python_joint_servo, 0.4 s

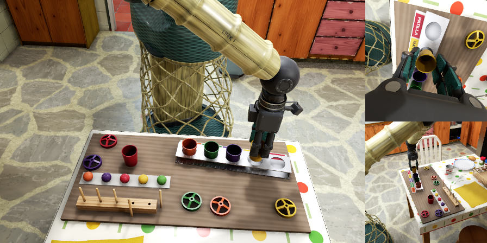R joints 122 23 45 113 -70 -53 11, 659 -43 803, 0 0 -100, 87 -49 0, 42. Torso joints 531. Camera 1096 -445 1401, -68 26 -68, 35 94 2
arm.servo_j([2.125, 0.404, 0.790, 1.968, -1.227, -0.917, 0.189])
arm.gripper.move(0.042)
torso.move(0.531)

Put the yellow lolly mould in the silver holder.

arm.servo_j([2.119, 0.400, 0.784, 1.966, -1.232, -0.909, 0.191])
arm.gripper.move(0.040)
